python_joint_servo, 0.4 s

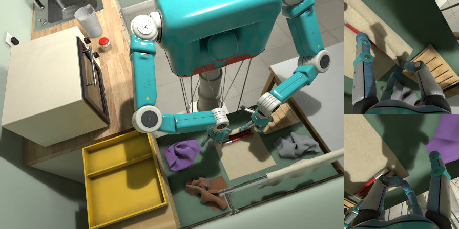R joints 64 29 -95 100 62 -68 -100, 338 -91 807, 0 0 -100, -98 -19 0, 0, tips 0 -6 121, 75 0 122, 0 7 120, -81 0 120. L joints 33 26 -60 103 40 -94 70, 336 120 806, 0 1 -100, -100 -2 0, 0, tips 0 7 122, 85 0 118, 0 -6 121, -76 0 122. Torso joints 539. Base. Camera 670 -264 1773, -48 0 -88, 25 96 -14
right.servo_j([1.109, 0.505, -1.652, 1.748, 1.086, -1.184, -1.750])
right.gripper.move(0.000)
right.move_thumb(0.000, -0.006, 0.121)
right.move_index(0.075, 0.000, 0.122)
right.move_middle(0.000, 0.007, 0.120)
right.move_ring(-0.081, 0.000, 0.120)
left.servo_j([0.570, 0.456, -1.042, 1.798, 0.705, -1.649, 1.217])
left.gripper.move(0.000)
left.move_thumb(0.000, 0.007, 0.122)
left.move_index(0.085, 0.000, 0.118)
left.move_middle(0.000, -0.006, 0.121)
left.move_ring(-0.076, 0.000, 0.122)
torso.move(0.539)
base.move(0.000, 0.000, 0.000)

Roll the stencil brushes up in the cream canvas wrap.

right.servo_j([1.115, 0.501, -1.644, 1.705, 1.109, -1.173, -1.793])
right.move_thumb(0.000, 0.002, 0.116)
right.move_index(0.076, 0.000, 0.122)
right.move_middle(0.000, -0.006, 0.112)
right.move_ring(-0.084, 0.000, 0.117)
left.servo_j([0.590, 0.447, -1.031, 1.752, 0.717, -1.636, 1.191])
left.gripper.move(0.001)
left.move_thumb(0.000, -0.004, 0.115)
left.move_middle(0.000, 0.010, 0.111)
left.move_ring(-0.076, 0.000, 0.121)
base.move(0.000, 0.000, 0.001)
